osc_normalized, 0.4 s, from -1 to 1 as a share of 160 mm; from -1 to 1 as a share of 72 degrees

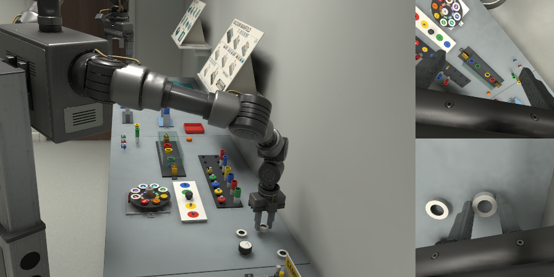R 494 -519 31, 1 0 -100, 89 -45 1, 34. L 314 52 503, 0 0 -100, 0 100 0, 110. Base. Camera -480 -1149 808, 67 63 -39, 70 -71 7

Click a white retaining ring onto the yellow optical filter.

[-0.184, 0.389, 0.284, 0.000, -0.001, -0.098, 1.00, 0.000, 0.000, 0.000, 0.000, 0.000, 0.000, -1.00, 0.000, 0.000, 0.000]
